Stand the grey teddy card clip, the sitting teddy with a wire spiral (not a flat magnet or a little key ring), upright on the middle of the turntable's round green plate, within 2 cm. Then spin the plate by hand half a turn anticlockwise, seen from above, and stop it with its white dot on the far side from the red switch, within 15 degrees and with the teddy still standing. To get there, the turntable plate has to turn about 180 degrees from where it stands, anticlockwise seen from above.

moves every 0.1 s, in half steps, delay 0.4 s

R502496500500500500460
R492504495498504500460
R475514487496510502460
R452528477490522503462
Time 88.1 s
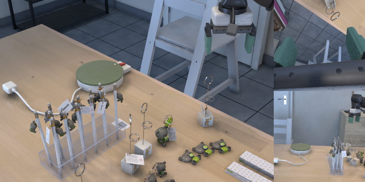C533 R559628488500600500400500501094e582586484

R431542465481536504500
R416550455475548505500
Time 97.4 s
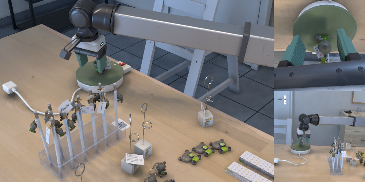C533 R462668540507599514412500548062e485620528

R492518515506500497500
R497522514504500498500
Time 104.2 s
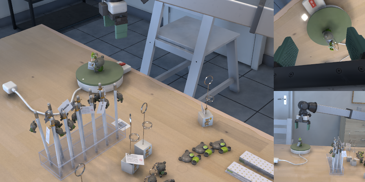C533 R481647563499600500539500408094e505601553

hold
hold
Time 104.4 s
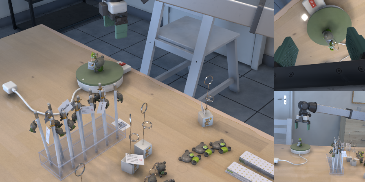C533 R481647563499600500539500408094e505601553

done
